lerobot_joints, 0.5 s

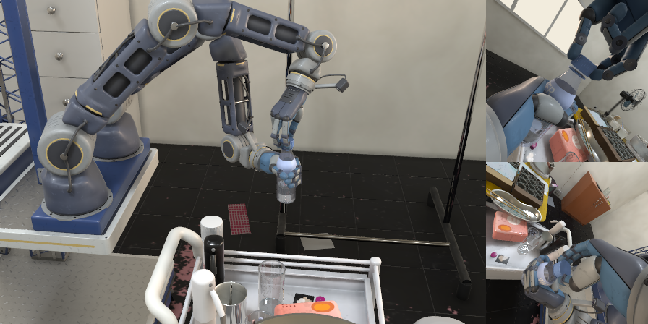R joints -15 37 3 74 -24 99 145, 687 -72 367, 0 -1 -100, -57 -82 0, 19, tips 1 23 102, 21 51 105, 5 57 105, -8 36 47. L joints 0 47 13 126 -36 -79 85, 692 -108 295, 14 -99 -1, -99 -14 -4, 0, tips 15 -33 100, 17 -42 100, 4 -35 101, -9 -42 99. Torso joints 287. Camera 714 -1183 913, -10 87 -48, 99 12 0
{"right_j1.pos": -14.9, "right_j2.pos": 36.8, "right_j3.pos": 2.7, "right_j4.pos": 73.8, "right_j5.pos": -24.0, "right_j6.pos": 99.5, "right_j7.pos": 144.7, "right_grip.pos": 23, "right_thumb_x.pos": 1.2, "right_thumb_y.pos": 23.1, "right_thumb_z.pos": 102.2, "right_index_x.pos": 20.9, "right_index_y.pos": 51.5, "right_index_z.pos": 104.7, "right_middle_x.pos": 4.7, "right_middle_y.pos": 57.0, "right_middle_z.pos": 105.0, "right_ring_x.pos": -8.4, "right_ring_y.pos": 36.5, "right_ring_z.pos": 46.7, "left_j1.pos": -0.1, "left_j2.pos": 46.7, "left_j3.pos": 12.9, "left_j4.pos": 126.0, "left_j5.pos": -36.0, "left_j6.pos": -79.0, "left_j7.pos": 85.2, "left_grip.pos": 0, "left_thumb_x.pos": 14.7, "left_thumb_y.pos": -32.8, "left_thumb_z.pos": 99.5, "left_index_x.pos": 16.6, "left_index_y.pos": -42.0, "left_index_z.pos": 99.5, "left_middle_x.pos": 4.0, "left_middle_y.pos": -34.9, "left_middle_z.pos": 101.3, "left_ring_x.pos": -9.3, "left_ring_y.pos": -42.2, "left_ring_z.pos": 99.1, "t1.pos": 287.0}

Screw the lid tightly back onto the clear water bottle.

{"right_j1.pos": -14.8, "right_j2.pos": 36.7, "right_j3.pos": 2.8, "right_j4.pos": 73.9, "right_j5.pos": -23.5, "right_j6.pos": 99.6, "right_j7.pos": 144.9, "right_grip.pos": 4, "right_thumb_x.pos": 24.8, "right_thumb_y.pos": 71.1, "right_thumb_z.pos": 67.4, "right_index_x.pos": 16.1, "right_index_y.pos": 25.3, "right_index_z.pos": 90.6, "right_middle_x.pos": 4.1, "right_middle_y.pos": 27.4, "right_middle_z.pos": 87.1, "right_ring_x.pos": -8.4, "right_ring_y.pos": 36.1, "right_ring_z.pos": 46.7, "left_j1.pos": -0.4, "left_j2.pos": 46.4, "left_j3.pos": 13.1, "left_j4.pos": 126.1, "left_j5.pos": -35.1, "left_j6.pos": -78.3, "left_j7.pos": 85.3, "left_grip.pos": 0, "left_thumb_x.pos": 20.6, "left_thumb_y.pos": -70.8, "left_thumb_z.pos": 73.4, "left_index_x.pos": 16.9, "left_index_y.pos": -27.3, "left_index_z.pos": 92.1, "left_middle_x.pos": 5.0, "left_middle_y.pos": -25.4, "left_middle_z.pos": 95.6, "left_ring_x.pos": -9.2, "left_ring_y.pos": -41.2, "left_ring_z.pos": 98.7, "t1.pos": 287.0}
